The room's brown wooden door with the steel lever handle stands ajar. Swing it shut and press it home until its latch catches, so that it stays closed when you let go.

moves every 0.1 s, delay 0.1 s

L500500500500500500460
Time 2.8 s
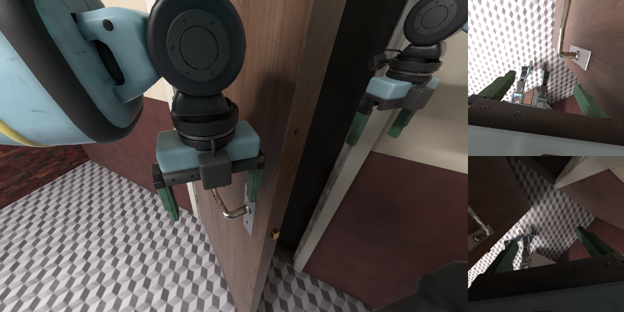C537 R575554335500600500596500529110e620501272 L490558292500600500596500529110e417517272

R502500495501499500500 L500500504502500496460
R505500488503498501500 L499500511505500489460
R507500483504497502500 L499500517507500484500
R507499481504496502500 L500499520508500482500
R506500481504495501500 L502499521508500482500
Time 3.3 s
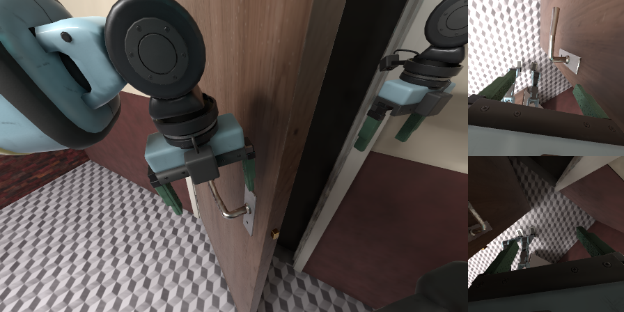C537 R578554329497600506594501534110e628507266 L490558299521597510593477528102e408524271

R504501482503495501500 L503499521508501483460
R502500483503495500500 L505498522508501483460
R502500484503495499500 L507498521508500483460
R501500485503495499500 L509498519507500482460
R499501486502495499500 L511498518507500482460e489523497
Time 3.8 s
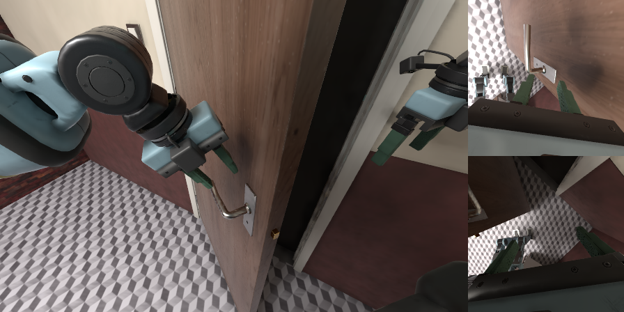C537 R579554319496599512590498543110e635516260 L493557310550583523581445521030e398536269

R497501487502495498500 L514499516507500484470e493520498
R497500488502494498500 L517499512506500487500
R497500489502494498500 L519499510504501489500
R496502489502495497500 L520499510503501491500
R494502491502495497500 L521500511503500493500
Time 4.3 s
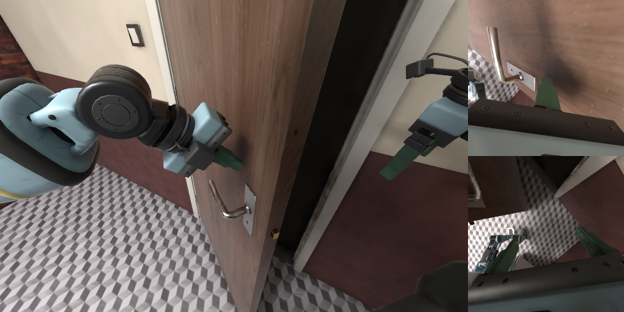C537 R578555313499599516585492551110e637520259 L502557317568567529566426515000e399545270

R494502492502495497500 L525499513502500493500
R494502494502494497500 L529499516501500495500
R493502495503494497500 L533499519502500496500
R492502496503494497500 L536500522502500496500e531499513
R491503498504494497500 L538500525501499497500
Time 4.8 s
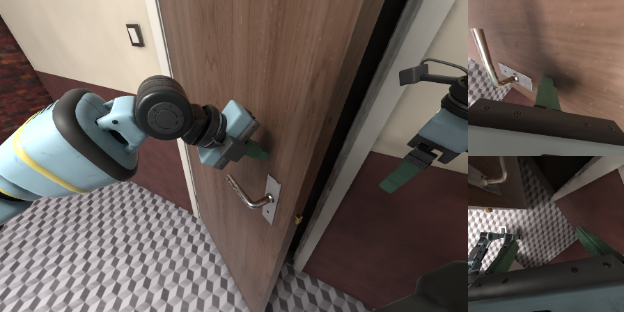C537 R574556309503598521579485560110e636517258 L518556327574559531558420512000e412548276

R491504501504494497500 L539500527501499498500
R491504503505494497500 L540500529501498498500
R489505506505493497500 L539500530501498498500
R487505509506492497500 L537500530502498499500
R486506513507492498500 L527500523501498500500
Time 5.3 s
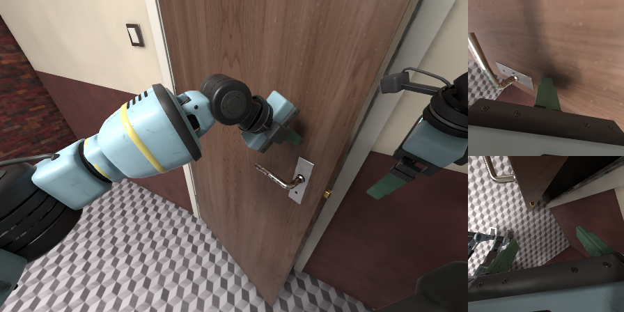C537 R568558312506595531569474567110e633511259 L539556342575556534556418512000e437547281

R485508517508491498460 L515501512500499501540
R483509523510490498460 L502500501499500502540
R481510529512489498460 L492500492498501503540
R479511534514489498464 L484501485496502503540e482494500
R478513537515490498500 L478502479496502504540
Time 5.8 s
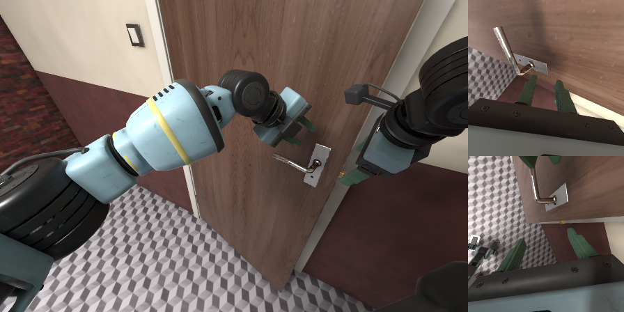C537 R558563325502587550555457572064e626505266 L539557342573560532559420514049e439545281

R478515538516490499500 L473501475496503505540
R478515537517490499500 L470501471495503505540
R478515536517491500500 L468501469495503505532
R477515534518492500500 L467501468495503505500
R476513532518493500500 L467501469495503505500e467497492
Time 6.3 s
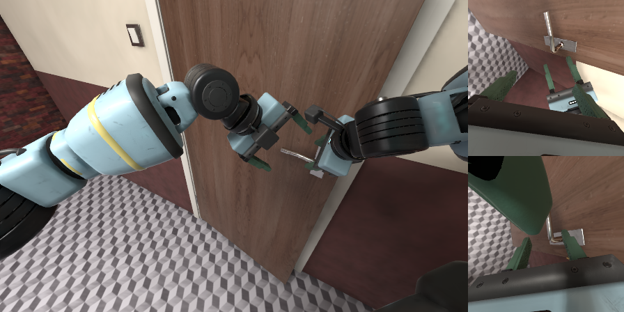C537 R546572344493568573542435564057e616503280 L523557326569569523566427517110e421544279

R475511530518493500500 L468501470495503504500e469496491
R477508527518494499500 L471500472496503504500
R479505524517494499500 L474500476497503504500
R485503516513496500500 L482501484497502503500
R494501507 L493501493498501501500
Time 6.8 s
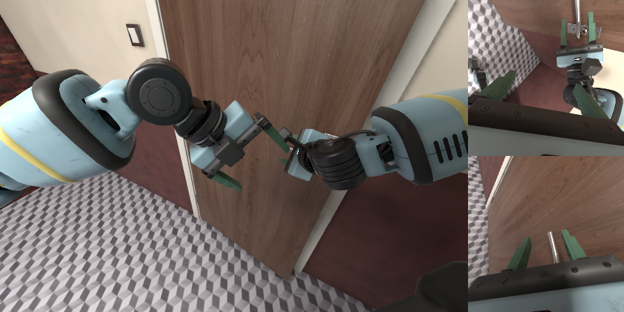C537 R534576357485544589535419546057e605509295 L509558313565574516572433519110e408543274

hold
R501499501
hold
R506503507500499500500 L499500500
R516507517500497500500
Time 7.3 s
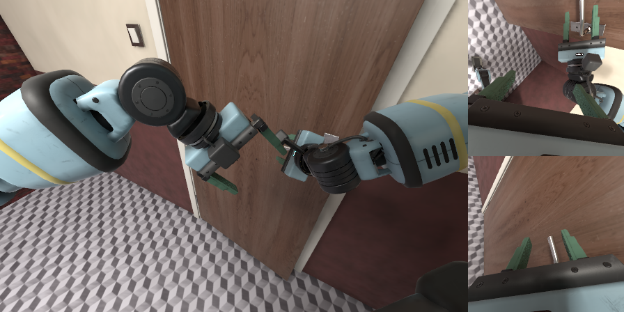C537 R534576358485543589535418545057e605510295 L509558312565574515572433519110e407543274

R521512522
R519515521 L501500500
R513516518
R510513514500499500460
R508509510500499500460
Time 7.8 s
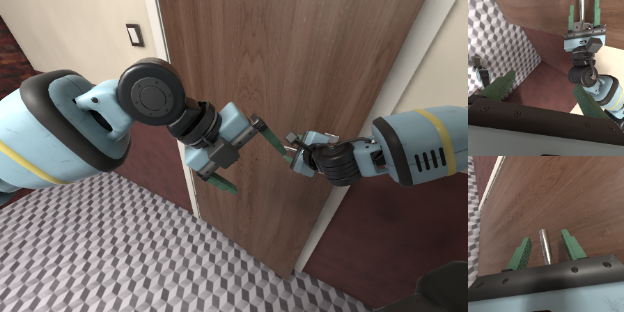C537 R543583369482543589534418546053e612517294 L509558312565574515572433519110e407543274

R506505506500500500460
R503503504500501500461
hold
R500500501500500500500
R500502500
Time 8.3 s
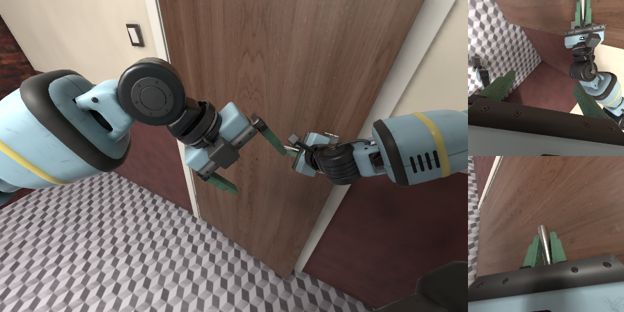C537 R545585371482544588533418547017e612518295 L509558312565575515572433519110e407543274

R502505502499501498500
R504511503497500496500
R509515507497500495500
R515519511496499495500
R520521516496498495500
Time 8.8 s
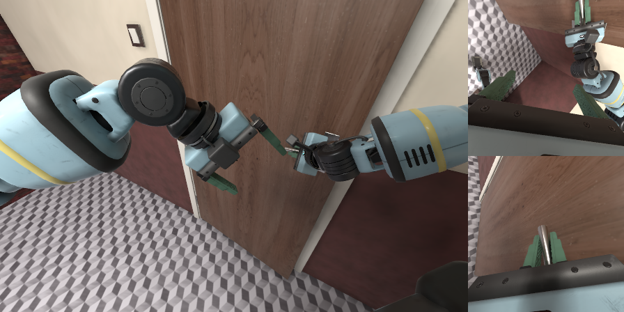C537 R547589374484550585523418553018e610516296 L509558312565574515572433519110e408543274

R524520519496497496500
R526521518496497496500
R526521515496497496500
R522519511497498497500
R518514507498499500500
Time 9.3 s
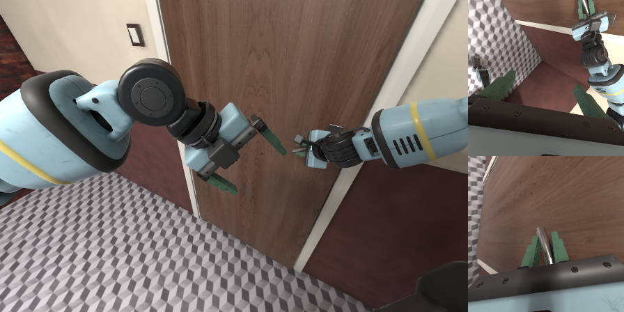C537 R557595383483558580510420559023e608514296 L509558312565574515572433519110e408543274

R514510506500500502500
R513508506501500502500
R513507507501500502500
R513507508501500503500
R513506508501500503500
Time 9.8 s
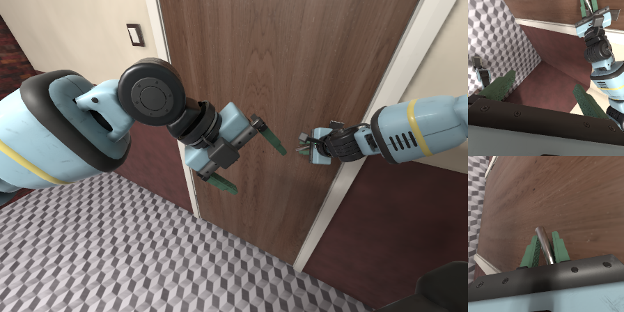C537 R561596388480559578505421561024e607515297 L509558312565574515572433519110e408543274

R515506512501500502500
R515507512
hold
R510508507
hold
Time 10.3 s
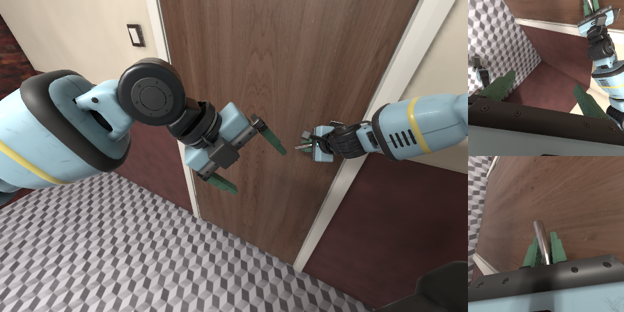C537 R563596390480560578504421562018e607515298 L509558313565574515572433519110e408543275

hold
R507506507502501504500
R504502508503501507500
R501497509504501509500
R500494510504501509500
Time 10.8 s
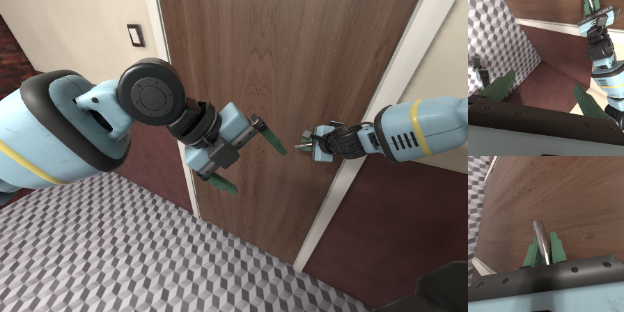C537 R561594391476556580510420559017e610518297 L509558312565574515572433519110e408543275

R499491510504500509500
R498489510505500508500
R498489509505501508500
R498487508504501507540
R496487505503501505540
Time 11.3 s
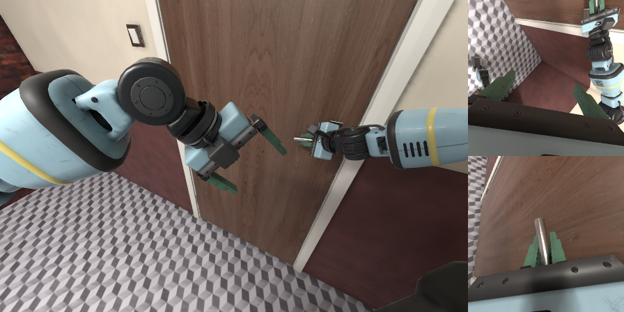C537 R560589391469546583522418553017e617525293 L509558312565575515572433519110e407543274

R494492497501501504534
R495496492501502502500
R496497494
R496498494
R494495490499500500519
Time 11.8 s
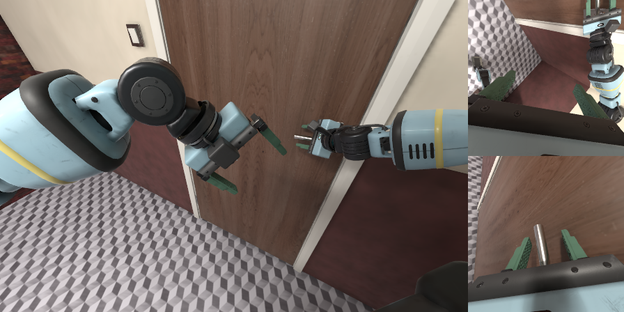C537 R557584389469542585526418550057e619526291 L509558312565575515572433519110e407543274

R491487482
R487480473500500500539
R486479466
R487482461
R490487457
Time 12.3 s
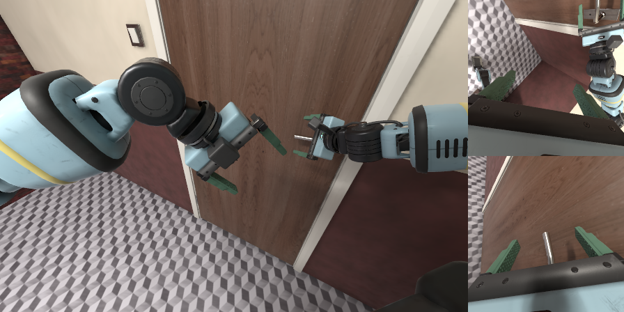C537 R551575374469542585527418551110e623520284 L509558312565574515572433519110e407543274

R493491456
R495493461
R497496469
R498499480
R499500492
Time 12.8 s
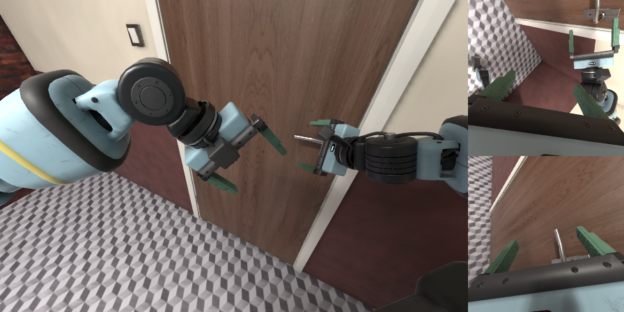C537 R549572355469542585527418550110e630522275 L509558312565574515572433519110e407543274

hold
hold
hold
hold
hold
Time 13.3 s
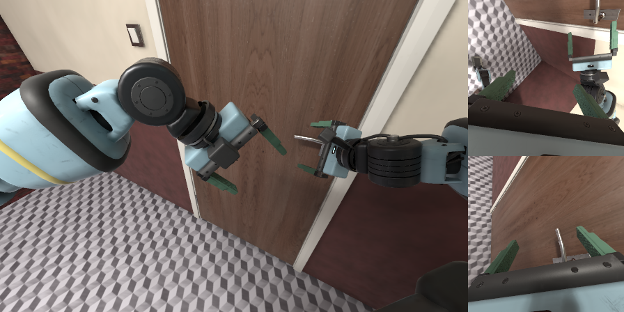C537 R549572355469543585526418551110e630522275 L509558312565575515572433519110e407543274

hold
hold
hold
hold
hold
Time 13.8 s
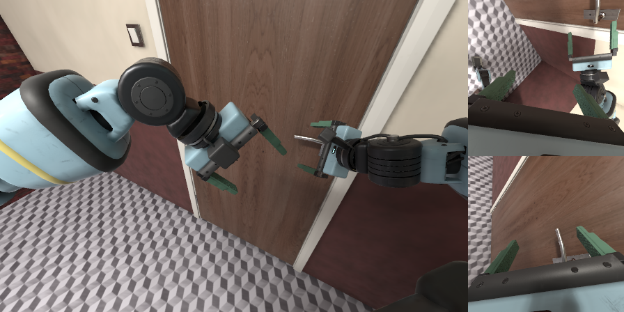C537 R549572355469543585526418551110e630522275 L509558312565575515572433519110e407543274

done
